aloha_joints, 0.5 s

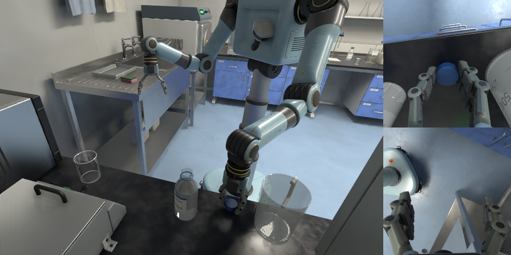R joints 29 0 86 13 -111 -66, 531 -192 177, 7 21 -97, 94 -33 0, 104. L joints 28 20 56 17 -86 25, 506 425 24, -1 0 -100, -58 81 0, 36. Torso joints 574. Camera 845 735 557, -44 -74 -51, -87 49 4
[0.494, 0.342, 0.983, 0.299, -1.502, 0.432, 0.35, 0.514, 0.001, 1.508, 0.232, -1.934, -1.145, 1.00, 0.574]

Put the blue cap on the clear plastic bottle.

[0.573, 0.351, 1.164, 0.296, -1.756, 0.565, 0.00, 0.514, 0.002, 1.509, 0.233, -1.934, -1.145, 1.00, 0.574]
